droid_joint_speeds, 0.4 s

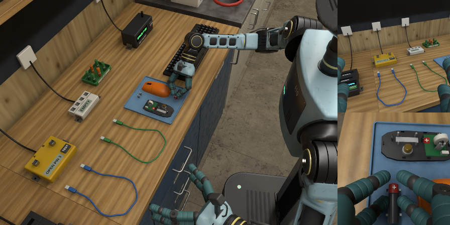R joints 10 45 -11 104 79 -74 32, 479 -218 35, 24 62 -75, 95 -29 7, 6, tips 19 -11 131, 19 11 131, -19 12 132, -19 -13 132. L joints -4 22 53 139 -91 83 -120, 407 334 318, 84 -51 -18, -53 -84 -9, 112, tips 19 66 131, 19 -66 131, -19 -66 131, -19 66 131. Torso joints 682. Base. Camera 361 608 960, 12 -61 -78, -99 -14 -4

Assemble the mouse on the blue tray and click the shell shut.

[-0.11, 0.06, 0.09, 0.40, -0.33, 0.13, 0.69, 0.94, 0.000, 0.000, 0.000, 0.000, 0.000, 0.000, 0.000, 0.000, 0.000, 0.000, 0.000, 0.000, 0.00, 0.00, 0.00, 0.00, 0.00, 0.00, 0.00, 0.00, 0.000, 0.000, 0.000, 0.000, 0.000, 0.000, 0.000, 0.000, 0.000, 0.000, 0.000, 0.000, 0.000, 0.000, 0.000, 0.000]
